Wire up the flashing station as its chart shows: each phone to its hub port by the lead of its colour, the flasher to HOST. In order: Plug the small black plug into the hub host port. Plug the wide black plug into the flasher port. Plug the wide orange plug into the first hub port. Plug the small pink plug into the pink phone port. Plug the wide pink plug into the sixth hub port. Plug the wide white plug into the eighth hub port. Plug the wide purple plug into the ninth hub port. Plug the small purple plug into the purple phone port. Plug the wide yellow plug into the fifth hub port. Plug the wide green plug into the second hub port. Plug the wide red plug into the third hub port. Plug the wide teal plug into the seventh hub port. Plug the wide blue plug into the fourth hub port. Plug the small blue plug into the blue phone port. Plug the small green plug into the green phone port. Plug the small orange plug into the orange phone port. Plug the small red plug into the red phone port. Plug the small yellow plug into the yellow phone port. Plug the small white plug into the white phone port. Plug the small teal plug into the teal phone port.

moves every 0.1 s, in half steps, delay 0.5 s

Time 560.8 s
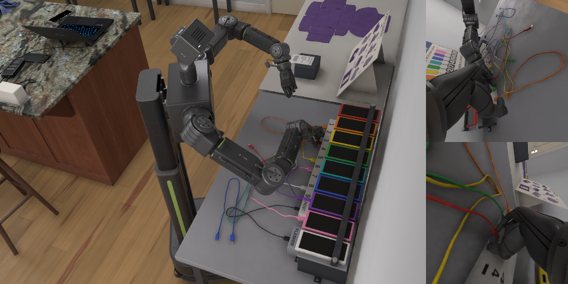C545 R579834568550584479533503594005t517526591i515550592m505538552r492536547l482535543e516793488 L554804620534594495514500599015t514480591i514441592m506463562r492466556l483467550e489754692

R500500497t500499500i500501500
R497500498t500498500i500502500
R489500501503504500500t500497500i500502500
R481502505504508498500t500497500i500503500
R477502507504510498500t498493500i499508500m500499504r500498502l500499503
R478504508504512498500t497495500m500500505r500497503l500499502e493512505
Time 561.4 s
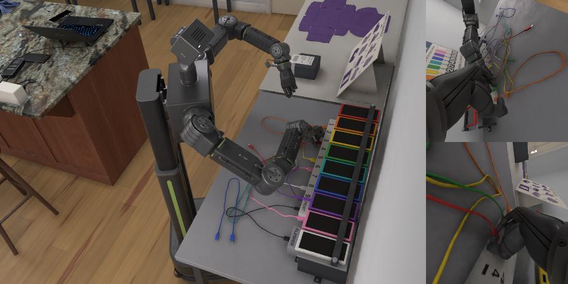C545 R579834568550584479534503594006t517525591i515550592m505538552r492536547l482535543e516793488 L554804620534594495514500599015t514480591i514441592m506463562r492466556l483467550e489754692

Rt497498500m500500506r500499505l501498505
R492502501t499501500m500500505r500500503l500499503
R496500499t499502500m500500504r500500502l500500503
Rm500500503r500500502l500500501
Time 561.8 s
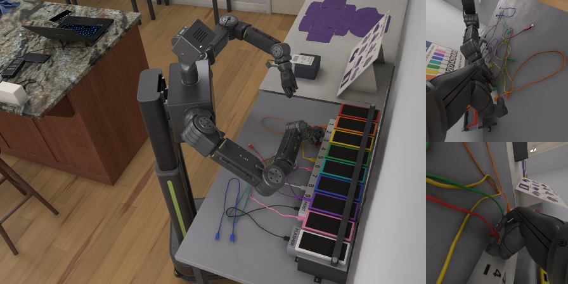C545 R578835568550584479536502593011t517522591i515553592m505538553r492536547l482535543e515795489 L554804620534594495514500599015t514480591i514441592m506463562r492466556l483467550e489754692

Rm500500502l500500501
Rr500500502l500500501
R497500498t500505500i500495500r500500502l500499502
Rr500500502
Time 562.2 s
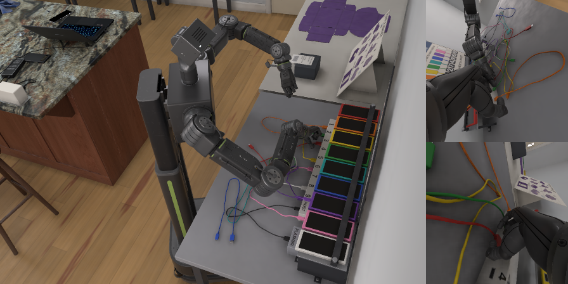C545 R576835569550584478540500592017t515519591i514559592m505537560r492534552l482533547e515795489 L554804620534594495514500599015t514480591i514441592m506463562r492466556l483467550e489754692

R497502495i501495500
Ri501494500
Ri501494500
Rt500502500i500494500
Rt500503500i500494500
